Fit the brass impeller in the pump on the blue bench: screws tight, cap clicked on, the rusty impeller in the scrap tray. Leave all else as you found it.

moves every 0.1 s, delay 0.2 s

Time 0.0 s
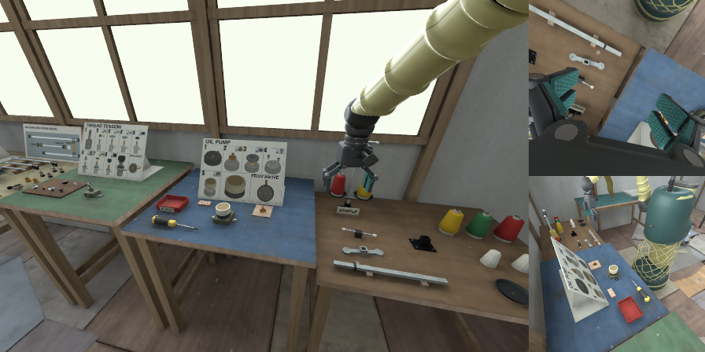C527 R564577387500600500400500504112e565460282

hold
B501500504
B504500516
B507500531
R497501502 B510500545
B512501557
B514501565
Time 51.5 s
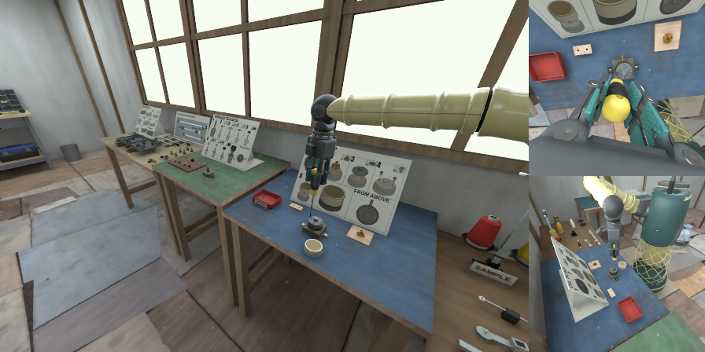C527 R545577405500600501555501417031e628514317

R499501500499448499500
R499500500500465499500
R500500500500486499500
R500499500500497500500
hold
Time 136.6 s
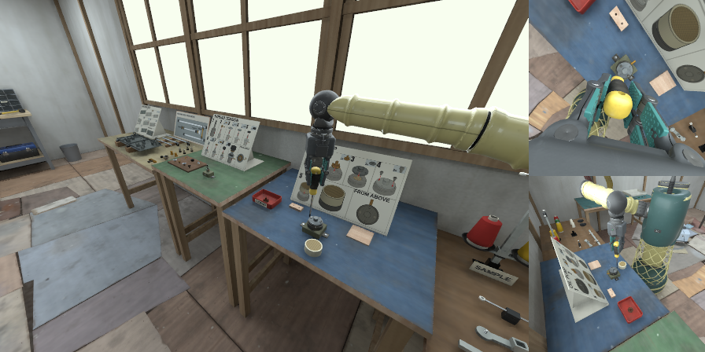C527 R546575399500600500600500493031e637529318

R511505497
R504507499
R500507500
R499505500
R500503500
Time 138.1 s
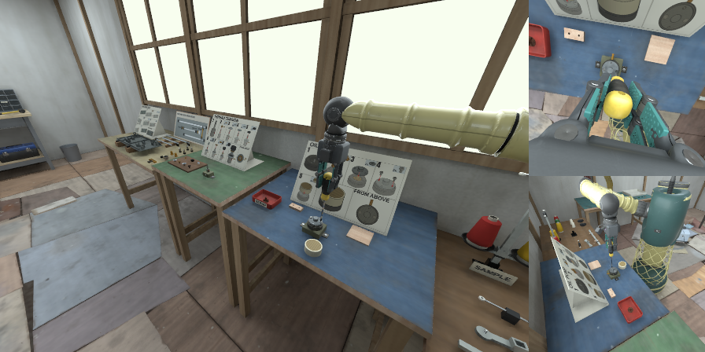C527 R553578397500600501564501423031e640526314

R499503500499552500500
R499503500499552500500e493486497
R499503500499552499500
R499503501499553500500e492486497
R499503501499554500500
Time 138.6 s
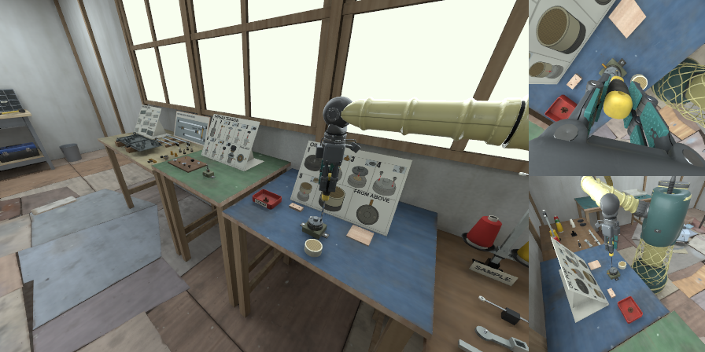C527 R553578397500600501472501404031e638519311

R500503501499554500500e491485496
R500503500499544500500
R500503500499523500500
hold
R499503500
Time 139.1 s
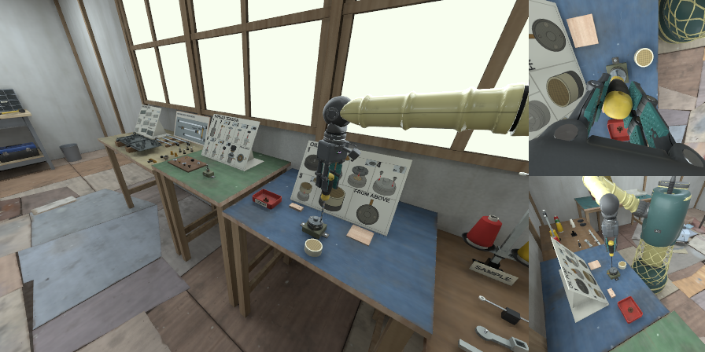C527 R553578398500600500408500461031e633510308

hold
R499503500500510499500e499499501
R501504501500532500500
R502504501500548500500e491485495
R501504501500553499500e488482494
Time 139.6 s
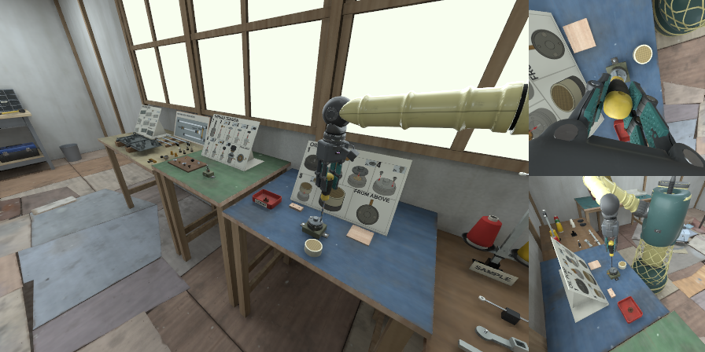C527 R553578398500600500401500484031e632508308

R501504501500554499500e486481494
R501504500500555499500e484479493
R501504499500556498500e482477492
R500504499500556498500e480476492
R500504499499556498500e477475492
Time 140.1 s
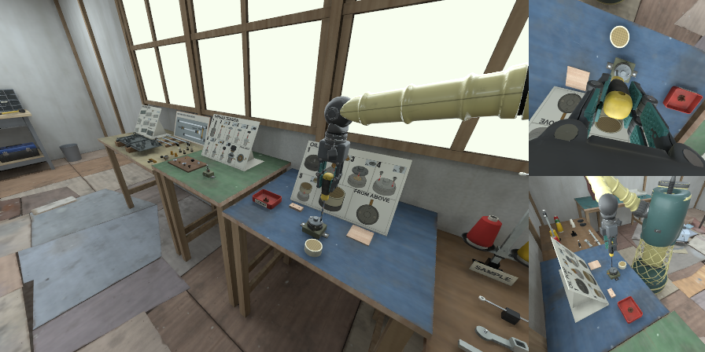C527 R553578398499600500427499569031e627500305

R501504499499557499500e474475492
R501504499499557499500e472475492
R500504499499557498500e469474492
R499504498499558498500e465474493
R500504499499542499500
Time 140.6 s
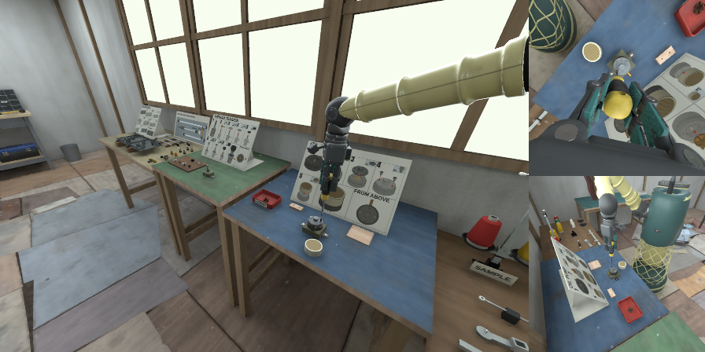C527 R553578398499600500535500594031e612484299

R500504499499518499500
hold
hold
R500499500
R499495501499495499500
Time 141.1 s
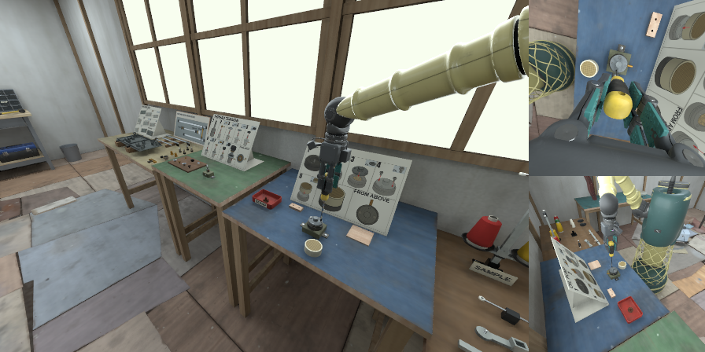C527 R553578397500600501568500574031e605479297

R499494501500475500500e514510504
R499496500500453500500e529520507
R501499500500444500500e532525510
R500500501500444501500
R498500501500444501500e525525510
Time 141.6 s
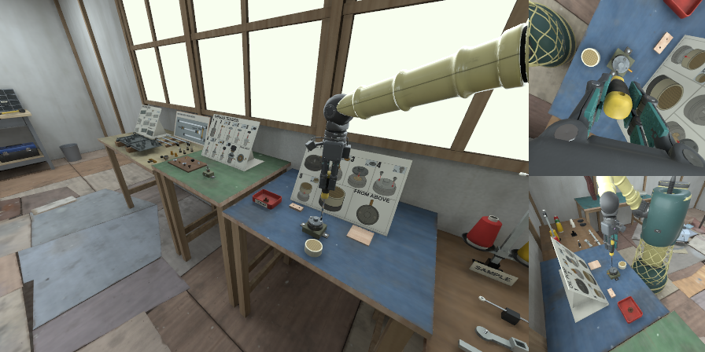C527 R553577397501600500515500599031e614486299

R498499501500444500500e523526510
R500500501500444500500
R500501500499444500500e518523509
R498500500500445500500
R498500500500446500500e515522509
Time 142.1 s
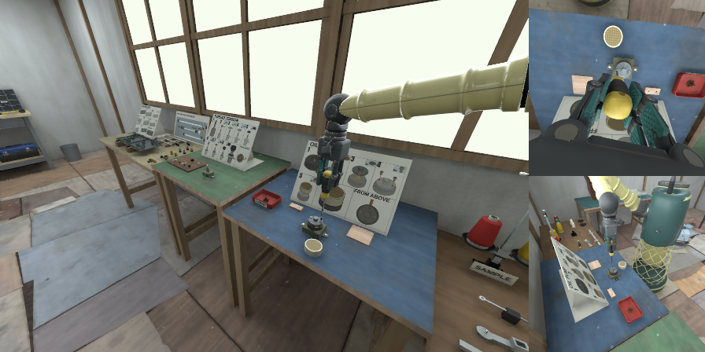C527 R553576398500600500428500569031e624496303

R499500499500446500500
R500500500499447500500e512520507
R499499500499447500500
R499500500500446500500e510519507
R498500499500446501500
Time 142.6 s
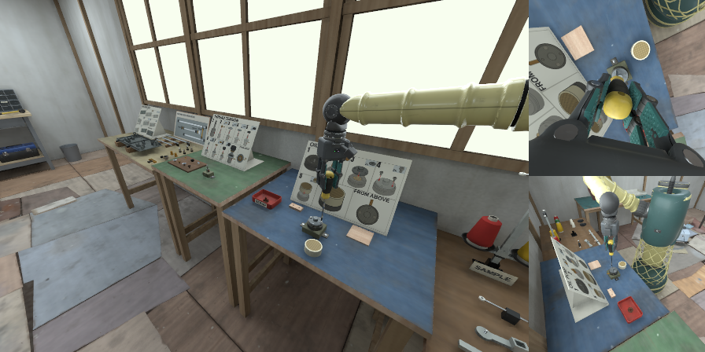C527 R553576398501600500403501474031e632508308

R499500499500447501500e508517506
R499500499500447500500
R500500499500447500500e507517506
R499499499500447500500
R500500500500447500500e505516506
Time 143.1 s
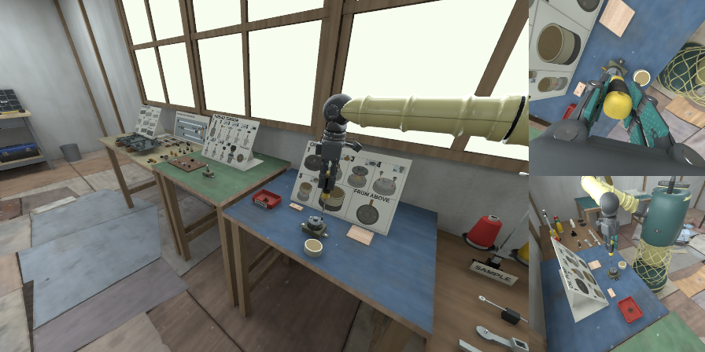C527 R552577398500600500471500404031e636517311

R500500500500448500500
R500500500499453500500e504514505
R499500499500461500500
R500502499500472500500
R500502499500484500500
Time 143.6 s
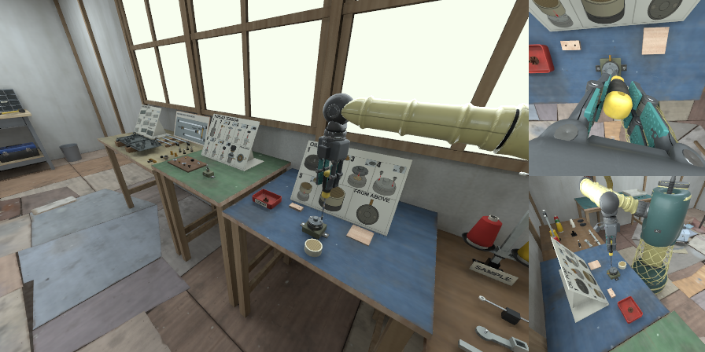C527 R553577398500600500566500425031e639526314

R500503500500493500500
R499505500500497500500
R499505500500509500500e501503501
R499505500500531500500e499498500
R500505501500547500500e498492497
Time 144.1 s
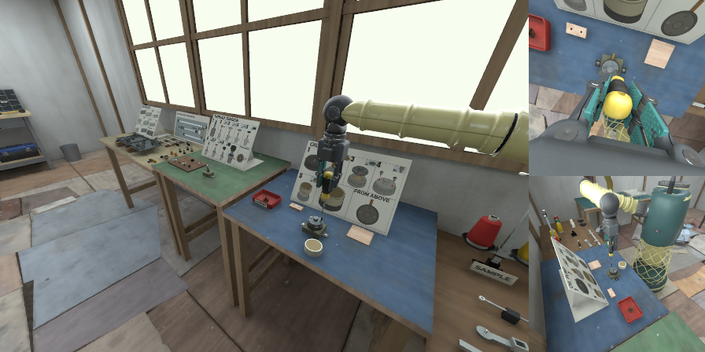C527 R553577398501600501573500432031e640527315

R499505501500552500500e496488496
R499506501500552500500e495487496
R499506501500552500500e495487496
R500506501500553500500e496488495
R500506502500553500500e495487495
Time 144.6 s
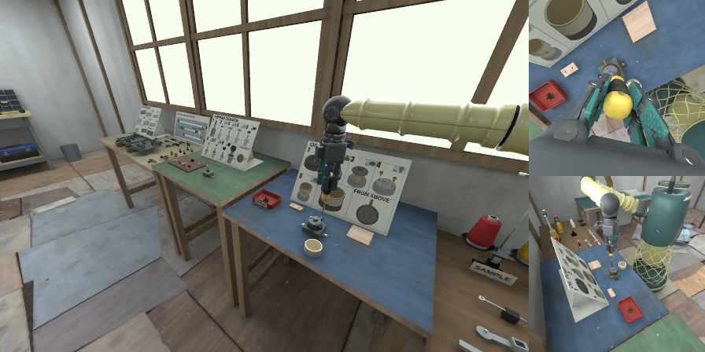C527 R552578398501600500490500401031e637520312

R500506502500553500500e494486495
R500506501501553499500e494485495
R501506501501554499500e493485494
R502506501500555499500e492484494
R502506501500555499500e491483494
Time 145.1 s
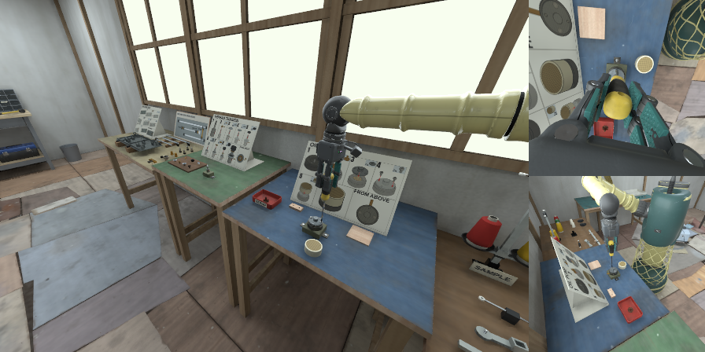C527 R553578398500600500411500455031e634512310

R501506501500555499500e489480493
R501506500500556498500e487480493
R501506500500556498500e486480493
R502506500500555498500e485479493
R502506499500555498500e483477492
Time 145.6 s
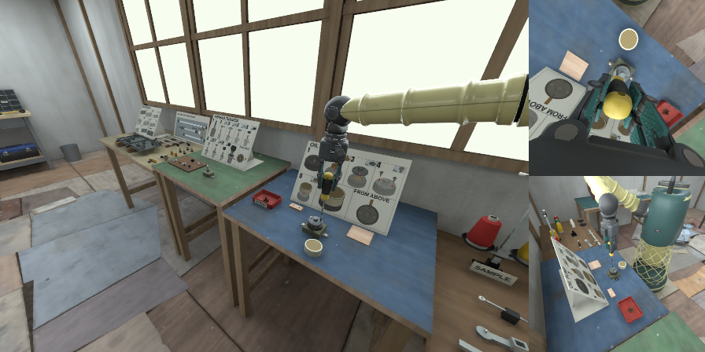C527 R553578398499600500415499553031e628502306

R501506499500556499500e480476492
R501506499499558499500e477475492
R501506499499559499500e474475492
R501506499499558498500e471475492
R501506498499558498500e468475493
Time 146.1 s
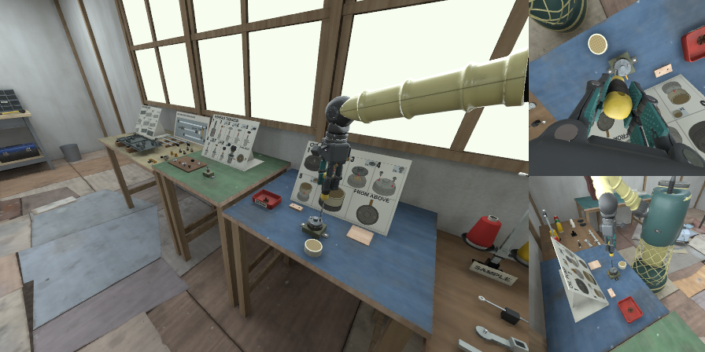C527 R554578398499600501505499600031e618489300

R500506499499551499500e470478494
R500506499499529499500
R501506499499510499500
hold
R501506500
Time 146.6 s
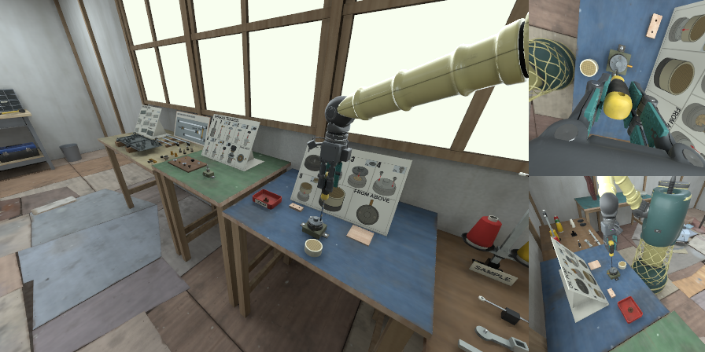C527 R554578397500600501567499574031e608480297

R500504500
R500500500
R500497500499493499500
R500496501500471500500e517513506
R500496502500451500500e530523509
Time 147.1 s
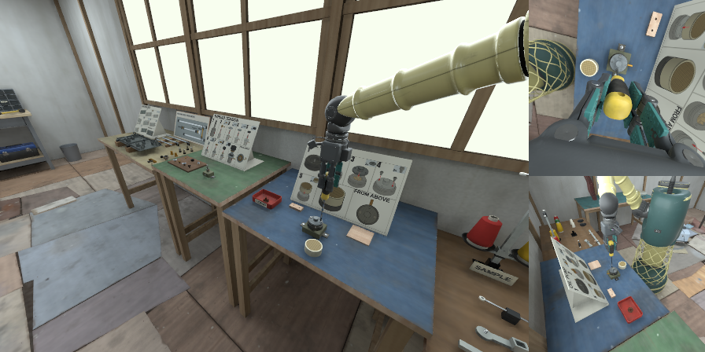C527 R554578397500600500566500575031e607480296

R502499503500444500500e530526511
R501500503500444501500
R498500502500444501500e523525510
R498500501500444500500
R499500502500445500500e517523511
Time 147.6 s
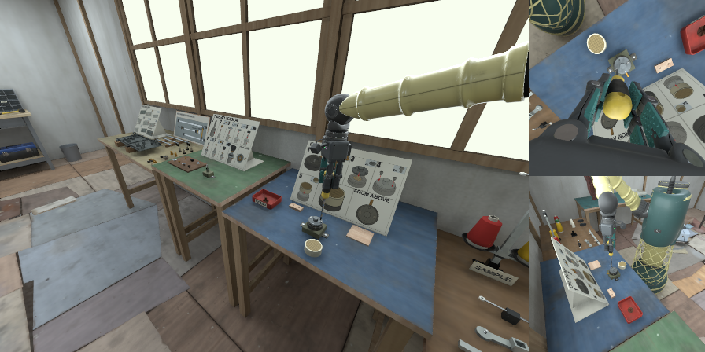C527 R554576398500600500469500595031e622493302

R498500502500446500500
R498500501499447500500e514522510
R497500500499447500500
R497500500500447500500e511520508
R497500500500446500500
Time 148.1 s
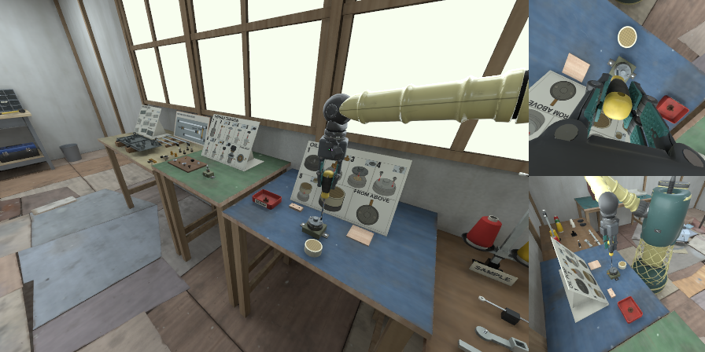C527 R553577399500600500403500523031e629505307

R498500499500446500500e510519507
R498500499500447501500
R498500498500447501500e508518507
R498500498500447500500
R498500498500447500500e506516506
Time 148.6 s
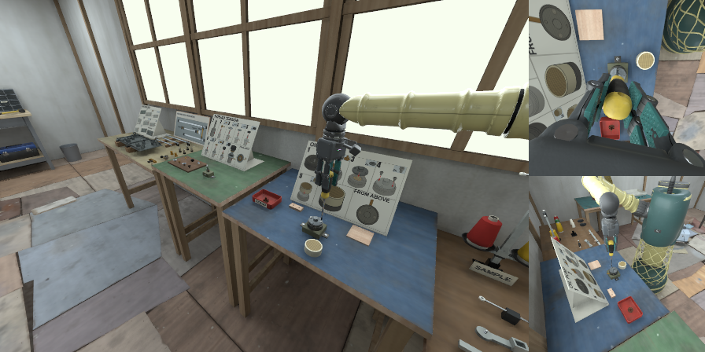C527 R552576399500600500430500429031e635515311

R498500497499446500500
R499500497500446500500e506515505
R500499498500448500500
R501500498500449500500e506515504
R500500498500452500500
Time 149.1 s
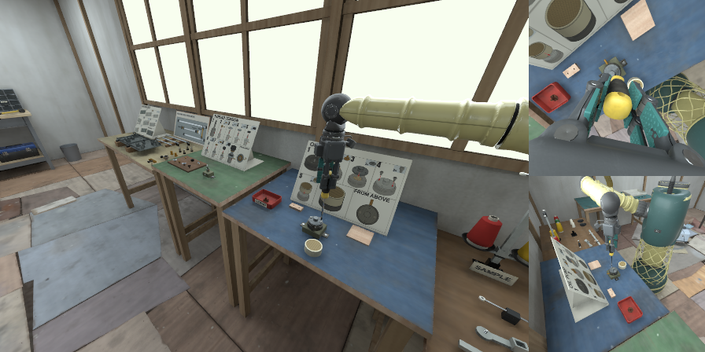C527 R551576398500600500514500401031e637521313

R500501498499458500500e505513504
R500500499500470500500
R500501500500487500500
R500500499500497500500
hold
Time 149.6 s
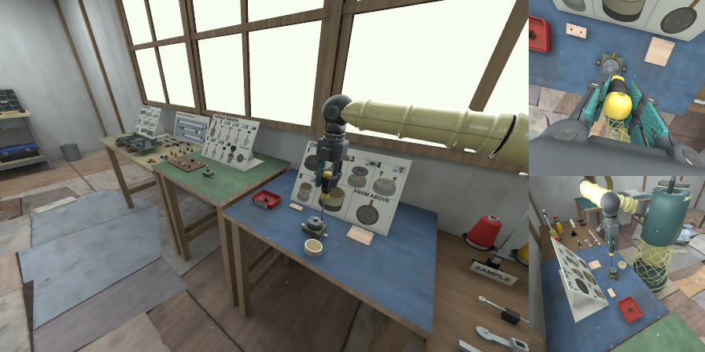C527 R552577397501600500577500436031e640528315

R499499500
R499499500
R498500498
R498501497
R499501499
R499503500
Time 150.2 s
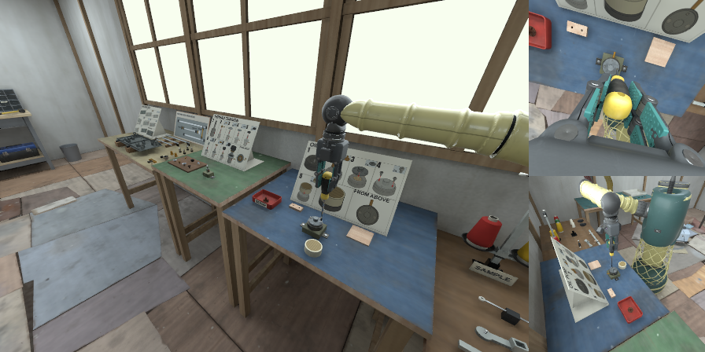C527 R552577396500600500577500436031e640528315

R499505500
R499504500500512500500
R499502501500532500500e498494498
R499502501500546500500
R500502502500552500500e495489497
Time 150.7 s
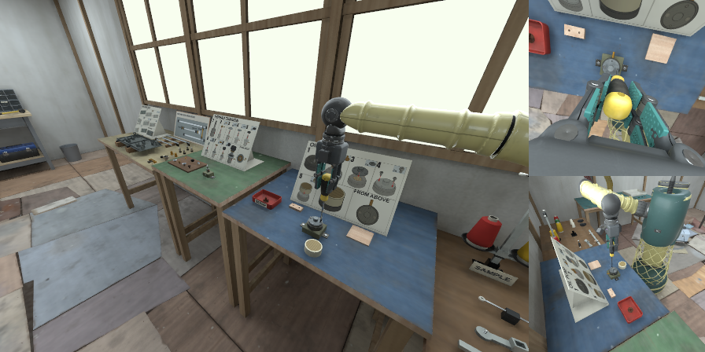C527 R551579397500600500561500420031e640527314

R500502502500553499500
R500502503499553499500e493487498
R501502503499554499500
R501502503499554499500e494486496
R501502502500555499500
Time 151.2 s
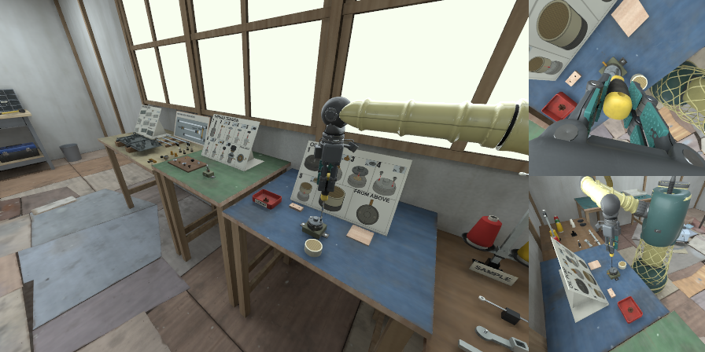C527 R552578398500600500467500406031e637519312

R502502502500555499500e493484495
R502502501500554499500
R502502501500554499500e492484494
R502502501500554499500
R502502500500554499500e490482493
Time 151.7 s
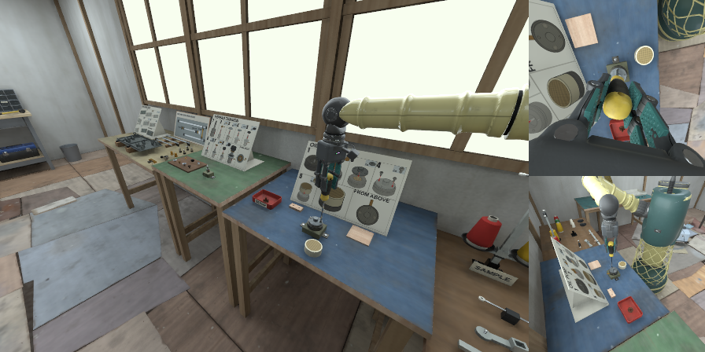C527 R553579399500600500402500481031e633511309

R502502500500554499500
R502502499500554499500e488480492
R502502499500554499500
R502502498500554499500e485479491
R501503498500555499500e484479492
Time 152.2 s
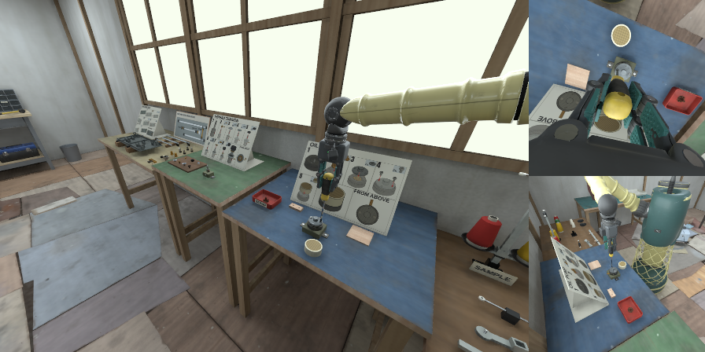C527 R554579399500600500425500567031e628502306

R501503498500555499500
R500503498500556499500e477475491
R500503497499556498500e475476491
R500503497499557499500e471475491
R500502498499546499500
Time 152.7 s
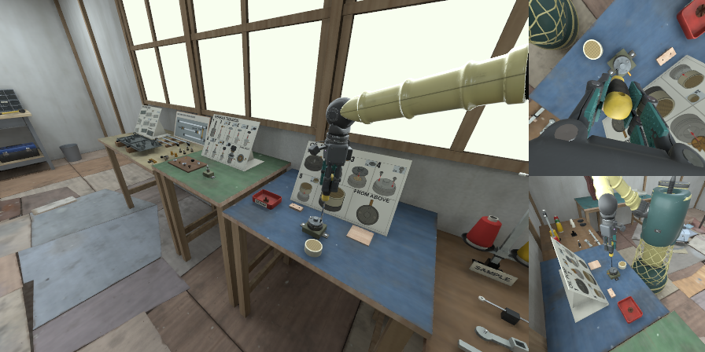C527 R554579397499600500531500595031e617488299

R499502499500523499500
R499502499500506499500
Re500501502
hold
hold
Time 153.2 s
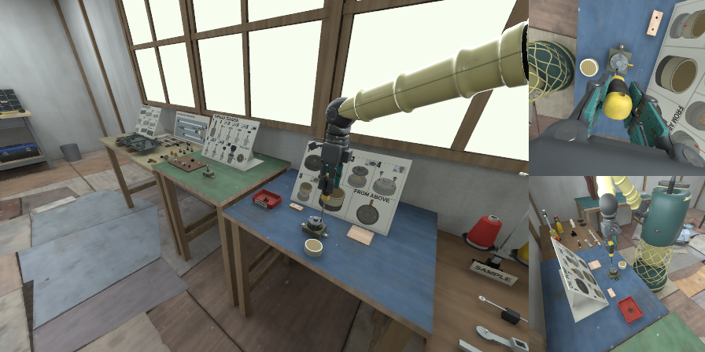C527 R554579397500600501568500574031e610482297

R500498500
R499495500499495499500
R499494501500475499500e512510505
R499496502500453500500e525521509
R501499503500444500500e528526511
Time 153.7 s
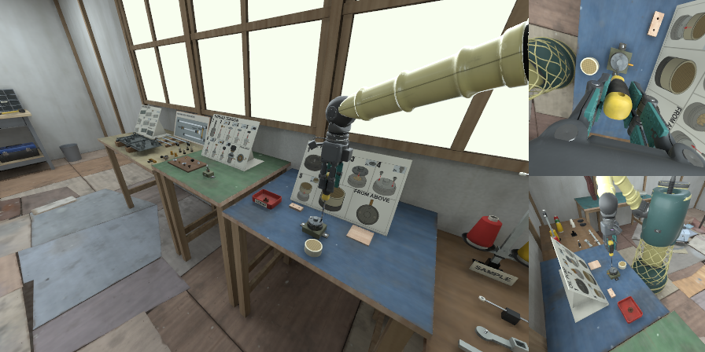C527 R554577397500600500562500579031e610482297

R501500504500443501500
R498499503500444501500e521525511
R497499502500444500500
R498500502500445500500e516523511
R497500502500446500500
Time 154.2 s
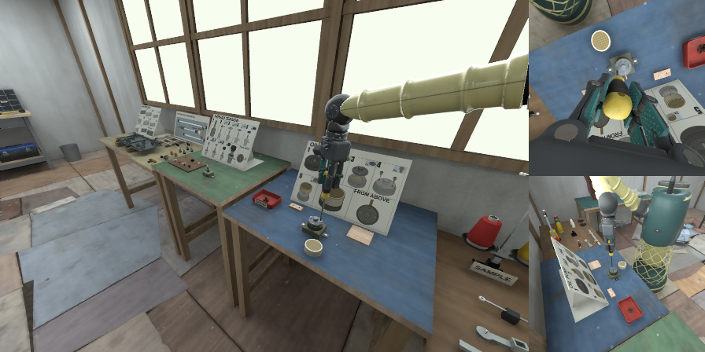C527 R554577398500600500463500593031e623494302

R498500501500447500500e513522510
R497500500500447500500
R497500500499447500500e510520509
R496500499499446500500
R497500499500446500500e509518507
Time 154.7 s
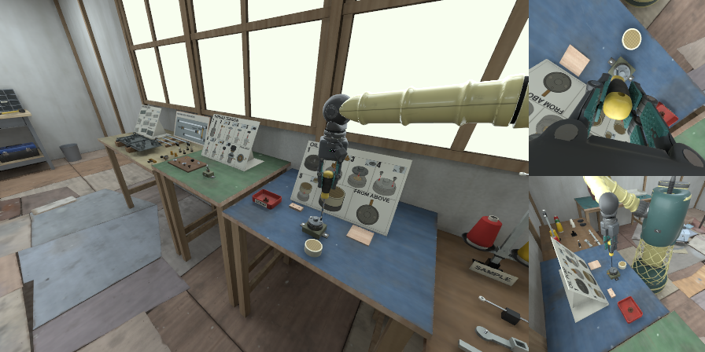C527 R553577399500600500401500516031e630506307

R497499499500447501500
R498500498500447501500e508517506
R497500498500447500500
R498500498500446500500e507517506
R498499497500446500500
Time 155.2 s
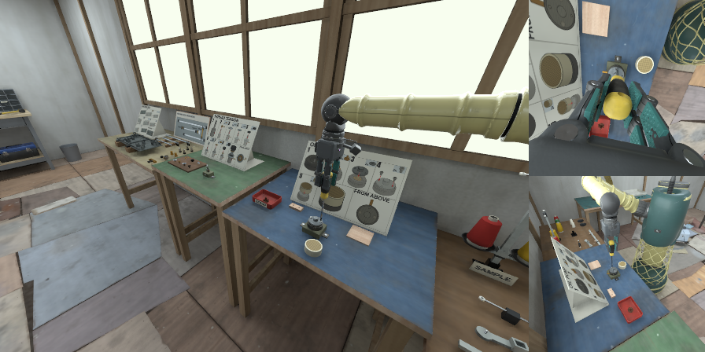C527 R551577398500600500442500419031e635517311

R500500497500447500500e506516505
R500500497500448500500
R500500498499448500500e506515504
R500499498499451500500
R501501499500457500500e505512503
